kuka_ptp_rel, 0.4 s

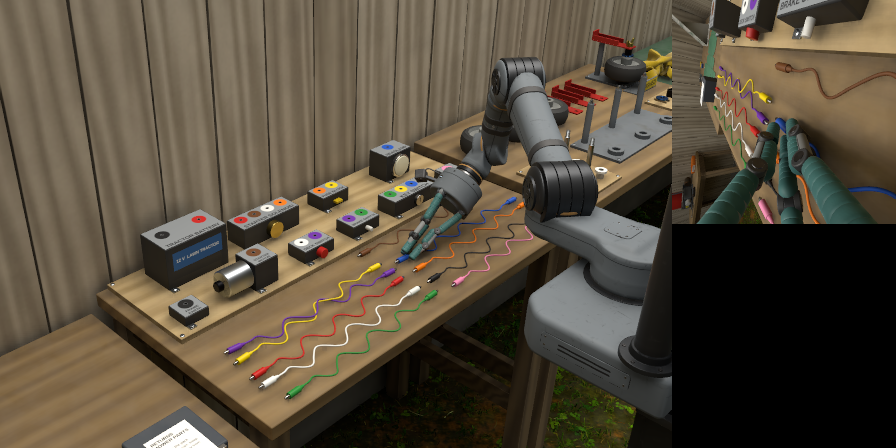R joints 2 36 62 95 22 84 25, 537 2 19, 4 83 -55, 85 -31 -42, 11. Torso joints 722. Base. Camera -401 1159 937, 61 -61 -50, -70 -71 1

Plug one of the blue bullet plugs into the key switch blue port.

PTP_REL {A1 -0.18, A2 0.30, A3 0.04, A4 0.43, A5 0.45, A6 -0.31, A7 -0.29}
GRIP(0.5)
